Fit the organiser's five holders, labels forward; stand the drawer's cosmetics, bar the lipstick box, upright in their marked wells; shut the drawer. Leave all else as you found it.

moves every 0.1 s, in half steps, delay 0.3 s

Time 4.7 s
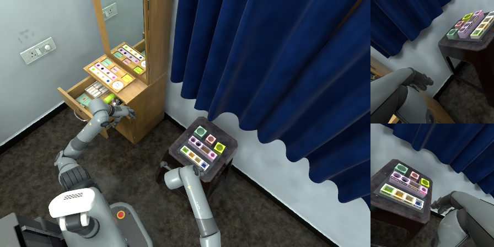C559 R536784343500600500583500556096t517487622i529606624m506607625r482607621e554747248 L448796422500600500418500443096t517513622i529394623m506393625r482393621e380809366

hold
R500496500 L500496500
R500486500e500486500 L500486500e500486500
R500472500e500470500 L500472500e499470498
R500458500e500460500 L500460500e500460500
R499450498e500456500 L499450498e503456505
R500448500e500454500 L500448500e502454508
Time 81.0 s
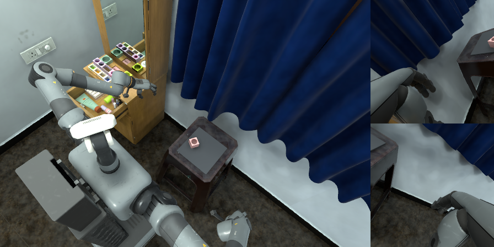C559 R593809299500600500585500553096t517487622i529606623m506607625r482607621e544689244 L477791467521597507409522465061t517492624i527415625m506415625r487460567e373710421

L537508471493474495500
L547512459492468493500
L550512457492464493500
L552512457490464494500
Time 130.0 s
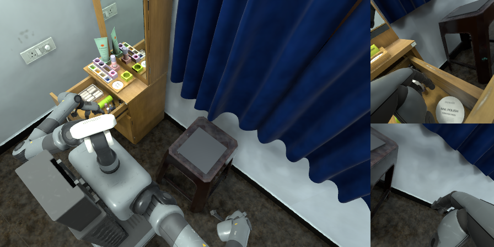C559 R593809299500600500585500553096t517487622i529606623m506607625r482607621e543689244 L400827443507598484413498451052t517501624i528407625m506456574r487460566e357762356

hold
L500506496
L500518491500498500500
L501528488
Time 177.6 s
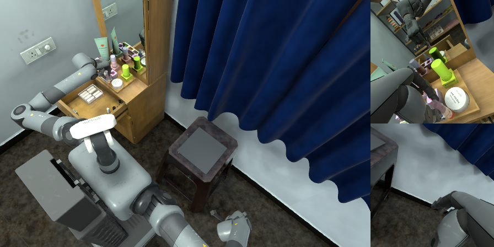C559 R593809299500600500585500553096t517487622i529606623m506607625r482607621e544689244 L418775492503600504457505410004t516469624i525441625m506455563r486457556e354740395

L495514545502494499500
L495512522
hold
hold
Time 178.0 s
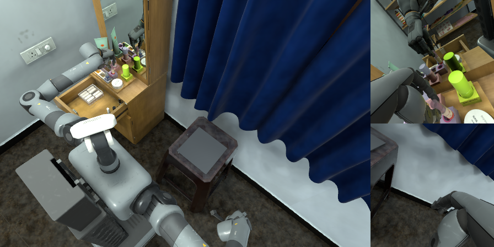C559 R593809299500600500585500553096t517487622i529606623m506607625r482607621e543689243 L419775507504600505465506407004t516469624i525441625m506455563r486457556e360736406

hold
L496504500504500503500
L493506499504500505500
L496508500
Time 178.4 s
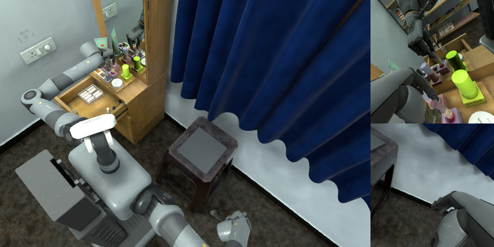C559 R593809299500600500585500553096t517487622i529606623m506607625r482607621e544689244 L419775507504600505465506407004t516469624i525441625m506455563r486457556e360737406

L498510501501500502500
L498514501
L500514500
L500516500
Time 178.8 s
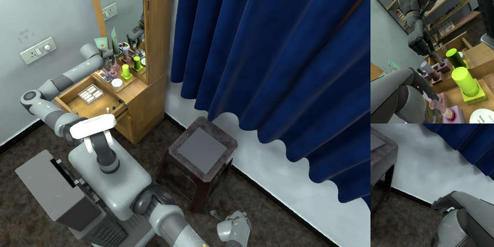C559 R593809299500600500585500553096t517487622i529606623m506607625r482607621e544689244 L418777507502600507464507407004t516469624i525441625m506455563r486457556e360737405

L500516500
L500510500
hold
hold
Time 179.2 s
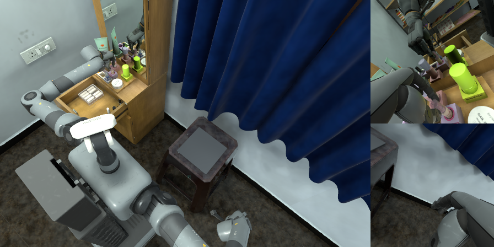C559 R593809299500600500585500553096t517487622i529606623m506607625r482607621e544689244 L418780508501600507464507407004t516469624i525441625m506455563r486457556e360738405

Lt502496499i500504499
Lt500501500i500501500
Li500499500
Lt500502500i500498500
Lt500502500i500498500
Lt500503500i500497500
Lt501505500i501494500m500501504r500502504
